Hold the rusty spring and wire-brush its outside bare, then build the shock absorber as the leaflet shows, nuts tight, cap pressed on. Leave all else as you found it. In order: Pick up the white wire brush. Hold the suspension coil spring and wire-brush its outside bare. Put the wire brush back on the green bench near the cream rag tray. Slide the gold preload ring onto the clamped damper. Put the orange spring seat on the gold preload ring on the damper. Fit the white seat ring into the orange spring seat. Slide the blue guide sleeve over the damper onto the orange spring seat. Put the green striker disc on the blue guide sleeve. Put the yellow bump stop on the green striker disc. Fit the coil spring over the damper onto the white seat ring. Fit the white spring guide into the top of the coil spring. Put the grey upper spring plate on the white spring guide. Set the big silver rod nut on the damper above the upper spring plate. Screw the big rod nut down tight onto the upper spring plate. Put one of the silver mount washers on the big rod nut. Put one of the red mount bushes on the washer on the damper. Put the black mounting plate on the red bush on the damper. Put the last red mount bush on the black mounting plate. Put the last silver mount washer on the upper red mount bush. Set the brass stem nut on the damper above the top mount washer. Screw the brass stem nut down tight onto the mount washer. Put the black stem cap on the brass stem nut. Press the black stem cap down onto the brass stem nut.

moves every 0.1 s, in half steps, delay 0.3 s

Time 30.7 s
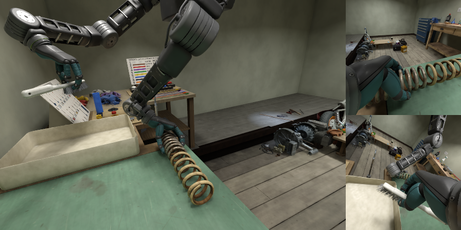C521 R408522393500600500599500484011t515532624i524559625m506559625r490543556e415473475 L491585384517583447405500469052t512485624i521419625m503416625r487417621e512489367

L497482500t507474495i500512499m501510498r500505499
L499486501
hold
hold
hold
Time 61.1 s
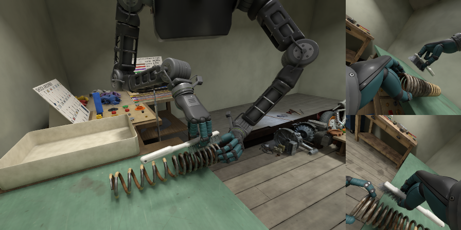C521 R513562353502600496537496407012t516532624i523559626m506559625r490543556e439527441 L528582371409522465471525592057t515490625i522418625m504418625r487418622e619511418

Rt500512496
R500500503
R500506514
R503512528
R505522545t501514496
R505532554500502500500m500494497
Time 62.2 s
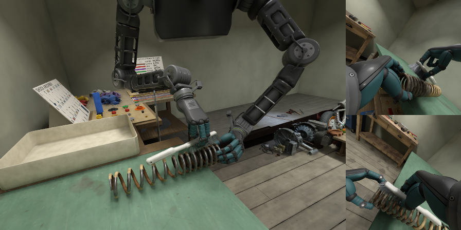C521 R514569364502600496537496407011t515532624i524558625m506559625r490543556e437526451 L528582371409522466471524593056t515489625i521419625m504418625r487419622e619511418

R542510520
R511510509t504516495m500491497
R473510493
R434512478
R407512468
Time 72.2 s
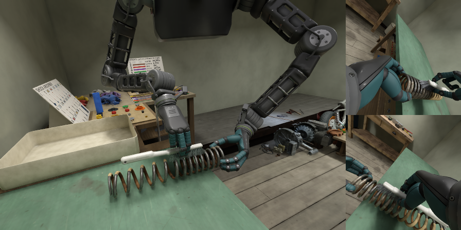C521 R493569353502600495533495406010t517533624i524559626m506559625r490543556e421520445 L529582366404516477473465590055t514489624i521422625m503417626r487419621e627503413

R393510468t500518494i497488496m500491496e432448482 Lt506482498
R393510468t500519494
R397510466t500518494
R417510475
R444508485t499516495m499492497
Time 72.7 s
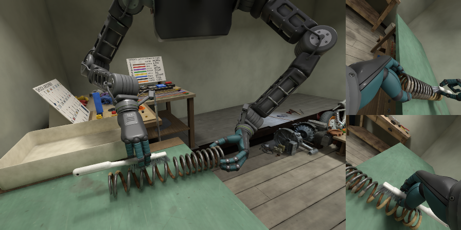C521 R466569343502600495533495406010t517533624i524559626m507559625r490543556e403507440 L530582366404516478473465590055t514489624i522422625m503417626r487419621e627503413

R486508500
R521510510t499515495i499489496 L501500499
R539510517t500514496
R539510517t502513496i499491497
R510510507i499493497m499491496
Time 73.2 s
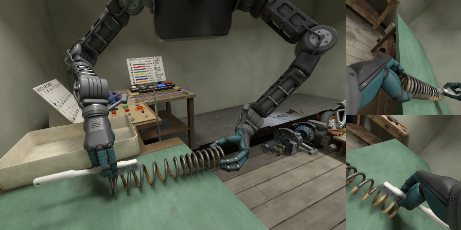C521 R453569339501600495533495406010t515533624i523559626m507559626r490543556e398502439 L530582366404516478473465590055t515489624i522422625m503417626r487419621e628502413

R477510497t504512497
R456508490i499493498m499492497 Lm501508497
R456508490t502513496i498491497
R486508500t500515495i497490496m499492496
R520508512i497490496
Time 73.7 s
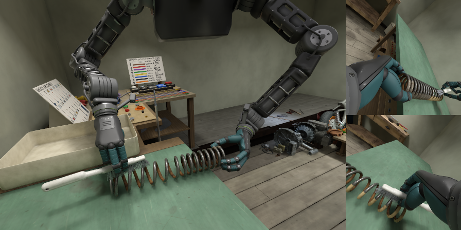C521 R456569340501600495533495406011t516533624i524559625m506559625r490543556e398502439 L530582366404516478473465590055t515489624i522422625m503417626r487419621e627502413

R539508517t501513496m500492497
R538508516t503516495i499490497m500490496
R508508506t504518494i499489496m500489495
R477508494
R458508488t504517494i498490496
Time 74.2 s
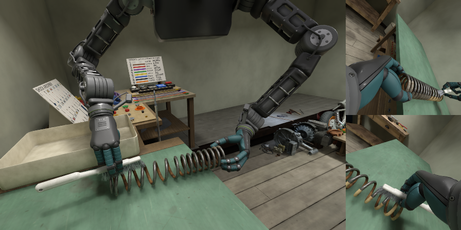C521 R457569340501600495533495406011t513533624i523558625m506560626r490543556e400504440 L530582366404516478473465590055t515489624i522422625m504417625r487419621e628502413

R458508488t502516495m499490496
R489508500
R525508512
R565508526
R590510535
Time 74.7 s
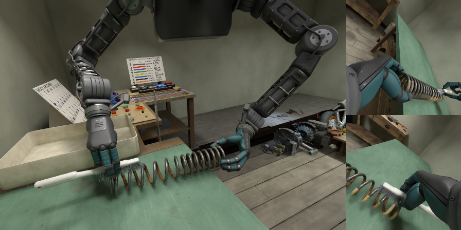C521 R452569338501600495533495406010t516533624i524559625m507559625r490543556e398501438 L530582366404516478473465590055t515489624i522422625m504417625r487419621e628502413

R600510539t504515496i498491497
R603510539
R604510541
R604510541
R603510539t505514496i499492497m498491496
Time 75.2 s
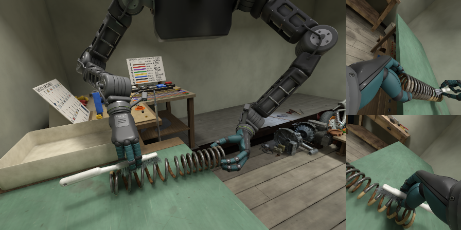C521 R472569345501600495533495406010t514533624i524558625m507560625r490543556e410513442 L530582366404516478473465590055t515490624i522422625m504417625r487419621e628502413

R603510539t505513496
R604510541
R603510542m500492496
R601510541
R597510536t505516495i498491497m500491496e569518505
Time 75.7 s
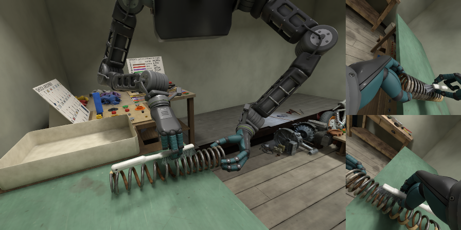C521 R496569353501600495532495406011t514533624i524558625m506560625r490543556e425522445 L530582366404516478473465590055t515490624i522422625m504417625r487419621e628502413

R577510531t505518495i498490497m499490496
R551510520t505518494
R508510509i498489496
R473510495t505516495i498490496
R451512487t504515495m500491496
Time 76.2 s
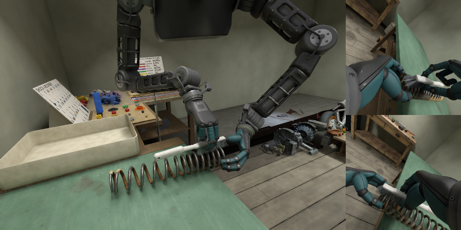C521 R522569362501600495532495405010t515533624i524558626m506560625r490543556e445528447 L530582366404516478473465590055t515490624i522422625m504417625r487419621e627502413

R448508484t502514496
R463498488t499513496m500494497
R479484490t499514496
R488472473
R492464452i498491497
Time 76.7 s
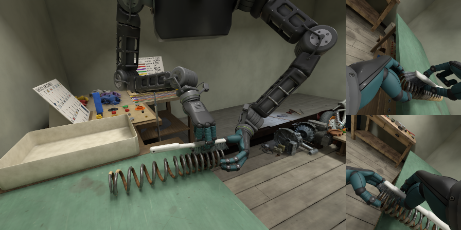C521 R515569360501600496532495405010t519533624i524559626m506558625r490543556e439527447 L530582366404516478473465590055t515490624i522422625m504417625r487419621e627502413

R493472450t500514496i499492498m500495498
R495482463t500513496i499493498
R497492480t500512497m500496499
Rt500511497i499494498
Rt500509497i499495498m500497498
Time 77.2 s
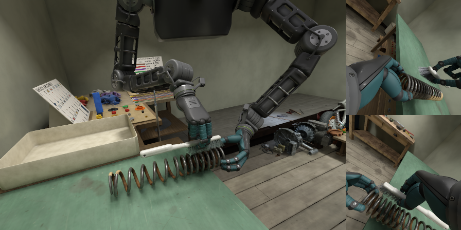C521 R512563352501600496532496405011t517532625i524558626m506558625r490543556e439527439 L530582366404516478473465590055t517489624i521422625m504417625r487420621e627502413

Rt500507498i499496499m500497499 Lt502482498r501502500
R496500499t500505499i499497499m500498499
R480502497t500508498r500500501
R460504494t500509498i499496499m500497499
R434506492t501508498
